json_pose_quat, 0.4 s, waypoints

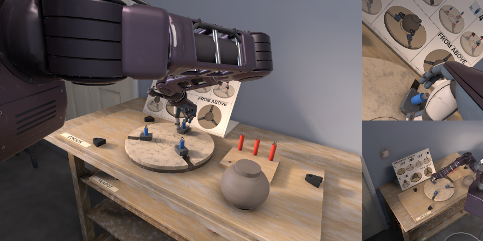R 537 -195 913, 3 -6 -100, 94 -35 5, 53, tips 13 7 104, 20 72 105, 5 72 105, -8 34 54, -18 34 48. Base. Camera -180 -327 1239, 90 18 -40, 21 -98 5
{"arm": {"position": [0.537, -0.195, 0.913], "rotation": [0.033, 0.822, 0.569, -0.004], "gripper": 0.053, "thumb": [0.013, 0.007, 0.104], "index": [0.020, 0.072, 0.105], "middle": [0.005, 0.072, 0.105], "ring": [-0.008, 0.034, 0.054], "little": [-0.018, 0.034, 0.048]}, "base": [0.000, 0.000, 0.000]}

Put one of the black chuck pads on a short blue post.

{"arm": {"position": [0.530, -0.214, 0.929], "rotation": [0.032, 0.824, 0.565, -0.004], "gripper": 0.054, "thumb": [0.013, 0.006, 0.104], "ring": [-0.008, 0.034, 0.055], "little": [-0.017, 0.033, 0.050]}}
